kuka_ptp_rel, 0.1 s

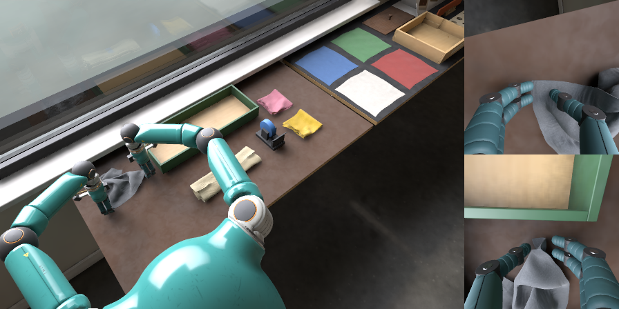R joints 106 43 -75 65 -92 84 40, 632 -132 25, 0 1 -100, -100 -8 0, 33, tips 0 -26 146, 12 24 147, -12 24 147. L joints 115 40 -91 74 -81 75 42, 586 63 17, -1 -1 -100, 97 -25 -1, 25, tips 0 21 145, 12 -21 146, -12 -21 146. Torso joints 376. Base. Camera -192 33 1119, 48 -36 -80, -62 -78 -2

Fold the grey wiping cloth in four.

L: PTP_REL {A1 -0.02, A2 -0.13, A3 0.03, A4 -0.34, A5 0.04, A6 0.05, A7 -0.21}
L: GRIP(21.1)
L: SET_thumb({thumb_x 0.0, thumb_y -4.9, thumb_z -1.1})
L: SET_index({index_x 0.0, index_y 3.9, index_z -2.2})
L: SET_middle({middle_x 0.0, middle_y 2.9, middle_z -1.2})
